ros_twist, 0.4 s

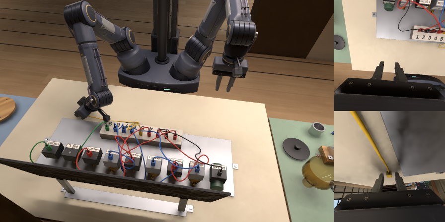R 442 -318 21, -18 -68 -71, 97 -26 0, 31. L 416 300 249, -1 -1 -100, 0 -100 1, 31. Base. Camera 1043 158 797, -65 -7 -75, -14 99 3

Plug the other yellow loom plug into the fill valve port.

right_twist: {linear: {x: -0.001, y: -0.001, z: 0.000}, angular: {x: 0.00, y: 0.00, z: 0.00}}
right_gripper: {position: 0.000}
left_twist: {linear: {x: 0.000, y: 0.000, z: 0.000}, angular: {x: 0.00, y: 0.00, z: 0.00}}
left_gripper: {position: 0.031}
cmd_vel: {linear: {x: 0.000, y: 0.000}, angular: {z: 0.000}}
